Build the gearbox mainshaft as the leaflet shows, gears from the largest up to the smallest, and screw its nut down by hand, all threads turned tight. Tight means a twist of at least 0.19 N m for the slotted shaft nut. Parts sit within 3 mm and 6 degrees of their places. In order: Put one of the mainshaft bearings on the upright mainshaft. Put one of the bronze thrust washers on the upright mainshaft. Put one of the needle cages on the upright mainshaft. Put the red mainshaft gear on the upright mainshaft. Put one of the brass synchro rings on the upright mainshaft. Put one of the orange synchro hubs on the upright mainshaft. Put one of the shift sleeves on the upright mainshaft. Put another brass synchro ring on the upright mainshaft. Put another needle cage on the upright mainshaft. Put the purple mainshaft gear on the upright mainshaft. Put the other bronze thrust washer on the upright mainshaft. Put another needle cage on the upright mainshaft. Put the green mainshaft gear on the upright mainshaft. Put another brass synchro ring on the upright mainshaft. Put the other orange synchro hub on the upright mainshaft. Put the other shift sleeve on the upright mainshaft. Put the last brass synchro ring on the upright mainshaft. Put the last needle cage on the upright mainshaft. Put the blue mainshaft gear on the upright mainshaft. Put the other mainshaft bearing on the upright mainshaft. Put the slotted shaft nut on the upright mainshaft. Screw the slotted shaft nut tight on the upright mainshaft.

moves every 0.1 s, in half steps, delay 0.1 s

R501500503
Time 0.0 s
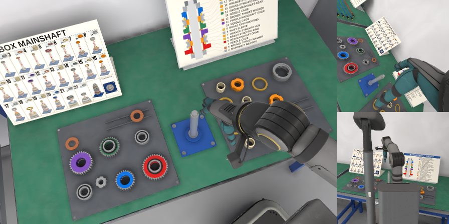C565 R520657310500600500440500580081t513490603i518589604m503590605e596622241

B502504497
B505513488
R496500500 B511525476
B517537465
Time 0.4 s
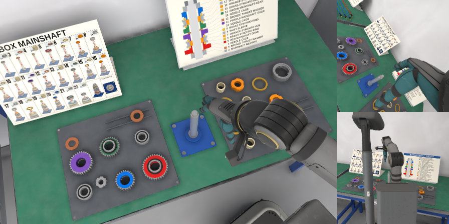C565 R519657312500600500442500582081t513490603i518589604m503590605e594622240

B521546457
B524552451
B526555447
B526555447
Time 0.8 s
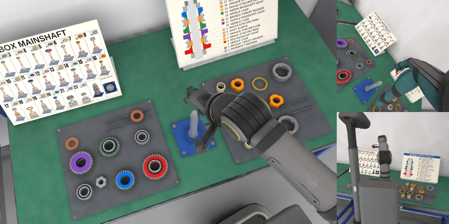C565 R508657318500600500453500589081t513490603i518589604m503590605e575622237

B524552451
B520545457
B516536466
B510524477
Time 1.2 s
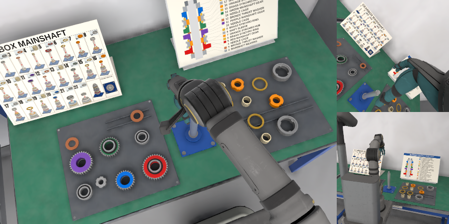C565 R497657327500600500466500594081t513490603i518589604m503590605e553622237

B505512489
hold
hold
hold
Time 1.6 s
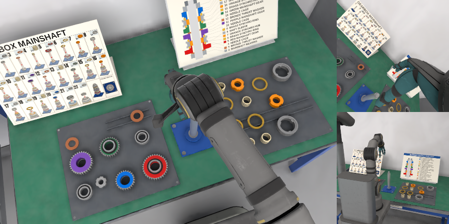C565 R496657329500600500469500595081t513490603i518589604m503590605e546622238

hold
hold
R502500502
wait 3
Ri499500500m500489500
Ri497500500m500467492
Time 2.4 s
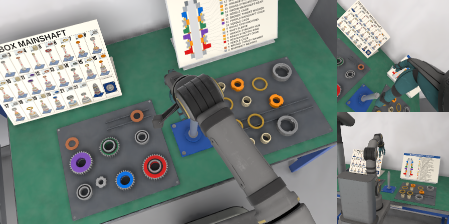C565 R496657329500600500469500595081t513490603i518589604m503590605e546622238

Ri496500500m501452473
Ri496500500m502459461
Rm502478465
hold
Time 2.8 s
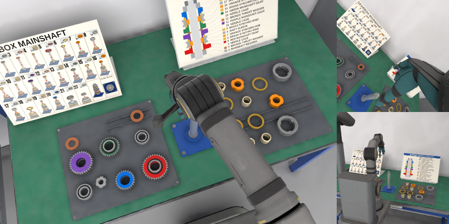C565 R496657329500600500469500595064t513490603i514589604m504543582e546622238

Rm500499493
Rm500500498
R492500502500500502500t500504501i500495501
R470500503498502504500t500510501i500490501
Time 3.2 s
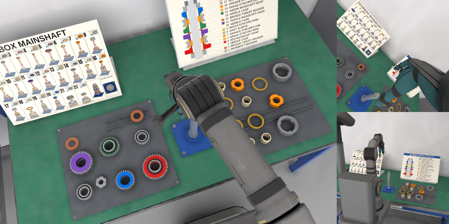C565 R496657329500600500469500595060t513489603i513588604m505537563e546622238

R442504505498502508500t500509501i500492501
R418516506497504514500i500498499
R410538506495506520500t500505500i500499499
R420564504495506524500t500507501i500495501m500500499
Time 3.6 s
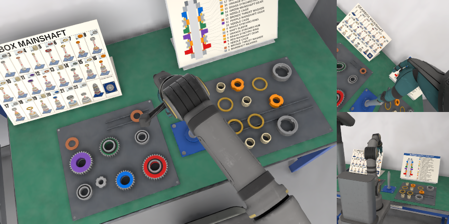C565 R487658329496600499470500596046t513499605i513578606m505537563e543622241

R440588505495506526500t500501500i500499500
R464604504495508528500t500507500i500492500
R478614501495508530500t501517499i501482499m500500497
R488618501493508530500t500499500i500501500m500500501
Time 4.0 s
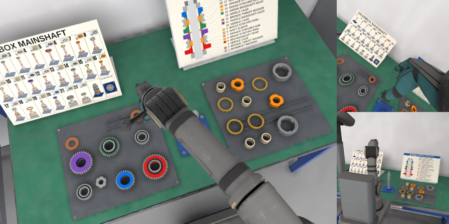C565 R474672330481598496475499597040t513503605i513575606m505537562e541622246

R490618502493508530500m500500501
R488618503493508530500
R488612503495508528500
R490598502495508522500
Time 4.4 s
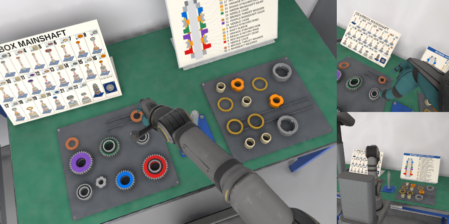C565 R470694330463592493479499598039t513504605i513575606m505537562e539623249

R494586502497506518500
R494586502497506516500
R494594504495506518500
R488594501495506518500
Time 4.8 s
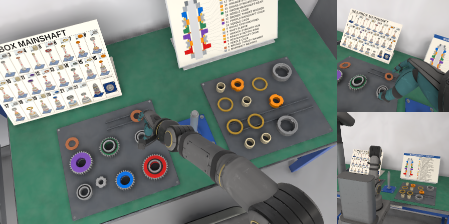C565 R468711330451587492483499599042t513502605i513576606m505537562e539625260

R486584501497504516500
R488566499499502512500
R492540500
hold
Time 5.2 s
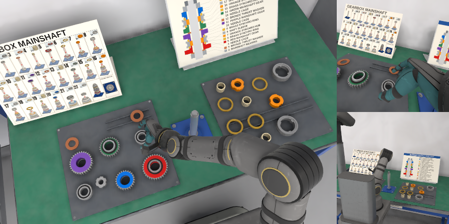C565 R466727330443582492486500599042t513502605i513576606m505537562e547636280

R500504500
hold
hold
hold
R497512516
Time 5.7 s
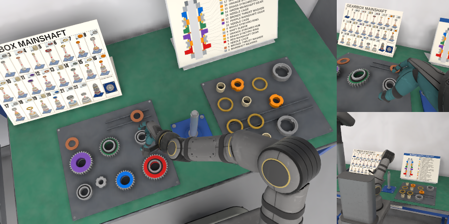C565 R466729330442581492486500599042t513502605i513576606m505537562e548638283

R497526530
R496546534
R497556528
R497558516
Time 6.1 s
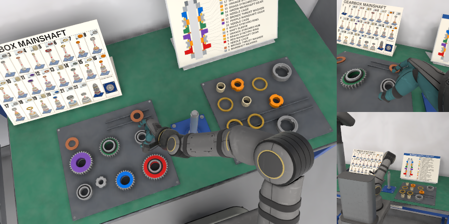C565 R465735334442581492486500599042t513502605i513576606m505537562e548642287

R500552508
R502540502
R502528500
R500516500
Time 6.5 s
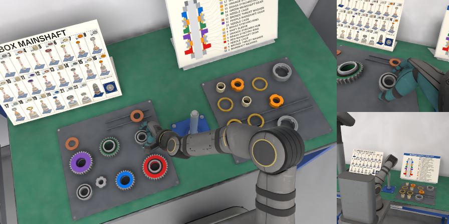C565 R465744336442581492486500599042t513502605i513576606m505537562e548650294

R500506500
hold
Rt500501500i500499500
Rt500503500i500497500
hold
Rt500503500i500497500
Rt500503500i500497500
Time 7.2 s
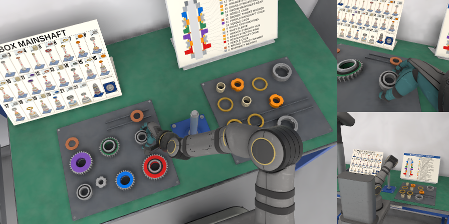C565 R465745336442581492486500599038t513505605i513573606m505537562e548652295

hold
Rt500503500i500502500
Rt500503500
hold
Rt500503500i500502500
Rt500503500
Rt500503500i500502500
Rt500499500i500501500
Rt500504499i500496500m500500499
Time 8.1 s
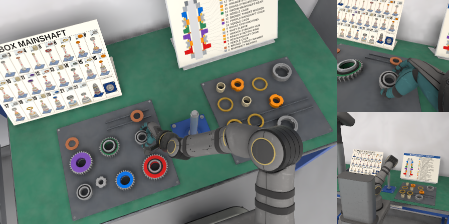C565 R465745336442581492486500599034t513510605i513576606m505537562e548652295

Rt500510499i500489500m500500497
Rt501516498i501484500
Ri501486499m500500497
Rt501516497i501484498m500500497
hold
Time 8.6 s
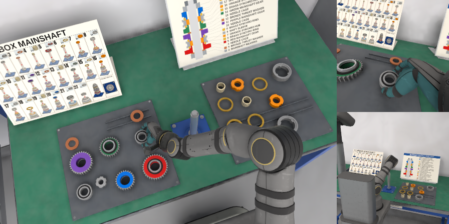C565 R465745336442581492486500599029t513513604i513572606m505537558e548652295

Rm500500497
hold
hold
Rm500500498
hold
R502498500
Rm500501498
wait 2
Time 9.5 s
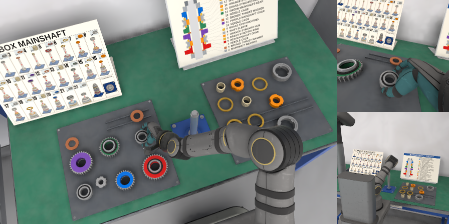C565 R465745336442581492486500599029t513513604i513572605m505537553e548652295

R502482502
R504466502
R510448500
R516436501500496500500
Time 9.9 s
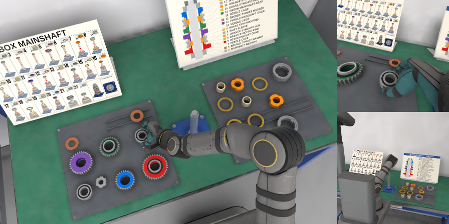C565 R465742336442581492486500599029t513513604i513572605m505538553e548650294

R528420501500492500500
R538408504500486500500
R548400504500482500500
R552396505498478500500
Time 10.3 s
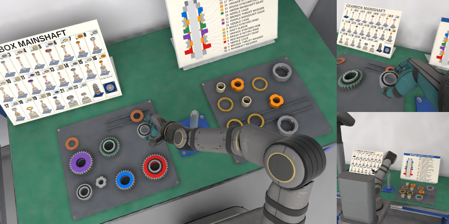C565 R470727336443581489481500598029t513513604i513572605m505538553e552640285

R554394505498476500500
R556392505500474500500
R558392507500474500500e549482444
R562396507500474500500e542488452
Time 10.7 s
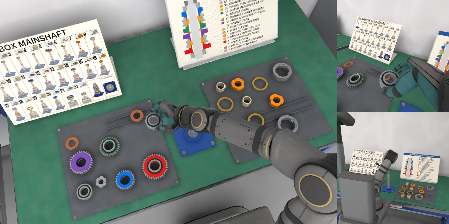C565 R480708337445582481467500594029t513513604i513572605m505538553e562633273

R574410506500474502500e544496460
R590430506500474502500e552506471
R602460507498478502500e557518481
R604486507498482500500e557524489
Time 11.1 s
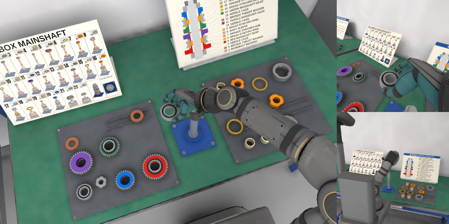C565 R494693337449582473452500588029t513513604i513572605m505538553e570632265

R592502507498486500500e548524492
R574508506e534520494
R544506504500496502500e520512497
hold
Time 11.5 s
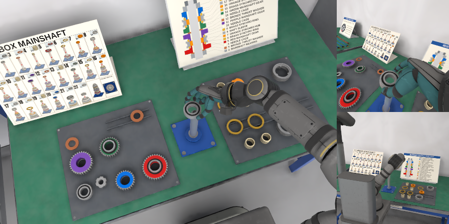C565 R509693338451581468446500584029t513513604i513572605m505538553e579636263

hold
hold
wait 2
R500512502
R498524504
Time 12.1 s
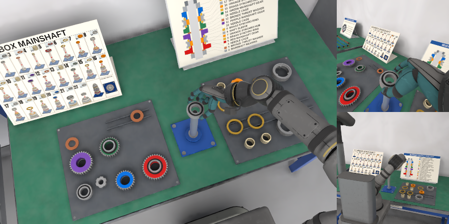C565 R511694338451581468446500584029t513513604i513572605m505538553e580636263

R498534502
R500538502
R500540500
R502544502
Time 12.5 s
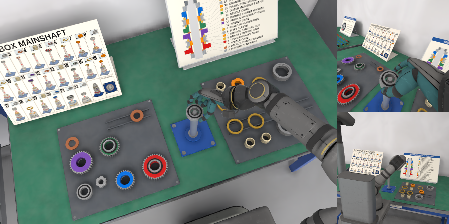C565 R510700338451581468446500584029t513513604i513572605m505538553e581638265

R500558500
R500576500
R500590500
R500594500
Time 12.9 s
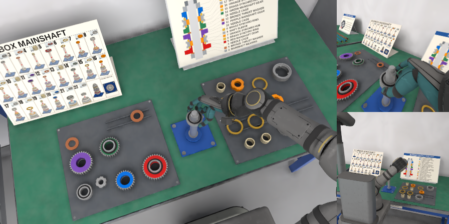C565 R510710338451581468446500584029t513513604i513572605m505538553e583642269

R500598500
R500596500
R500590500
R500578500
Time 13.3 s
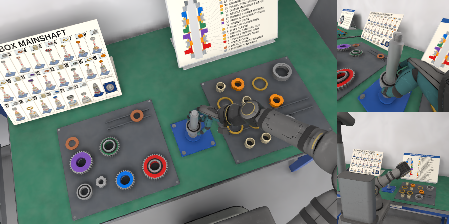C565 R510729338451581468446500584029t512513604i513572605m505538553e587652276

R500560500
R500542500
R500522500
hold
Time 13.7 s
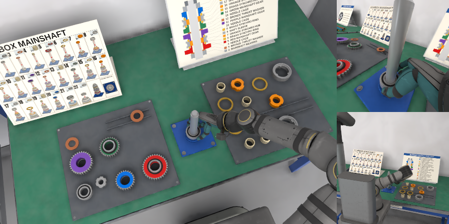C565 R510740338451581468446500584029t512513604i513572605m505538553e589659281

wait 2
R500500500t501512498i501488499
Rt500504500i500496500
Rt500499500i500501500
Rt500499500i500501500
Rt500498500i500501500
Rt500498500i500502500
Rt500493500i500504500m500500501
Rt500493500i500504500m500499505
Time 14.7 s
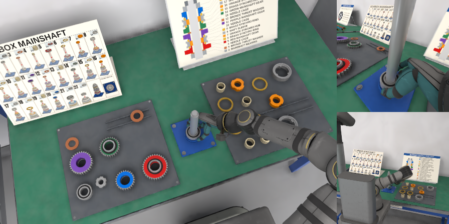C565 R510741338451581468446500584033t512511604i512575605m505538553e589660281

Ri500501500
Ri500498500m500500505
Rm500500505
Ri500498500
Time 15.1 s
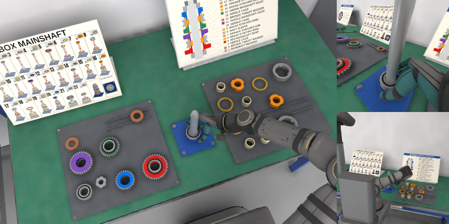C565 R510741338451581468446500584040t512505604i512578605m505537557e589660281

Rm500499503
Rm500500502
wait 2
R502472502
R504444502t500497500i500502500
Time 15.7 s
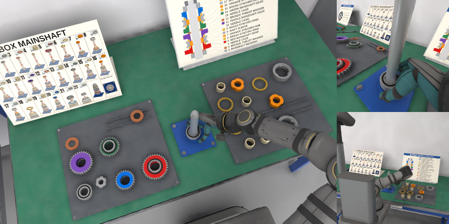C565 R510741338451581468446500584040t512504604i512575605m505537562e589660281

R506412504500506500500
R506394504500510500500
R508380504500516502500
R508372504498522502500
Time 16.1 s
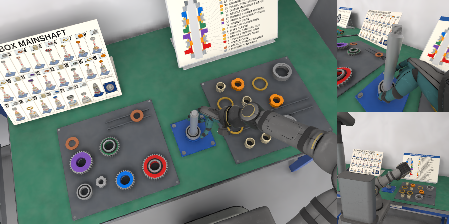C565 R511727339450581470448500586043t512501604i512577605m505537562e587651275

R506370504498524504500
R498372506498526504500
R472386509500528504500
R439404513500530504500
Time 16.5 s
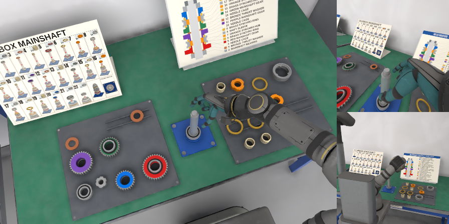C565 R512704340445581477461500592043t512501604i512577605m505537562e581637262

R405440519500532504500
R387476522498532504500
R381512522498530504500
R387536520500530504500
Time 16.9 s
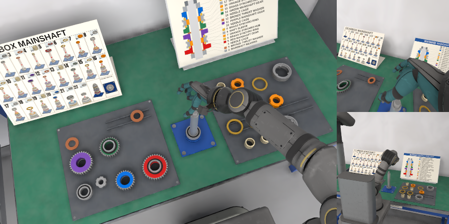C565 R498691343441580488480500598043t512501604i512577605m505537562e566628258

R401556517502528504500
R417568514502528504500
R427578512502526504500
R429588513502526502500
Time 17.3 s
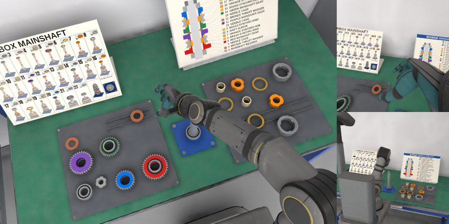C565 R479700347437578498497500600043t512501604i512577605m505537562e551627266

R429598513500526502500
R429606513500524500500
R433606513500522500500
R441594511502516498500
